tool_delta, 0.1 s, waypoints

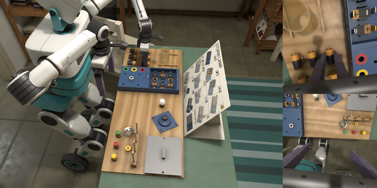R -157 766 712, 0 100 0, -19 0 -98, 128. L 8 1015 1097, 1 100 1, -11 1 -99, 25. Base. Camera 1049, -1 77 64, 100 2 0

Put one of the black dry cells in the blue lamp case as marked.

R501500500 L500500493499500499493 B500500500
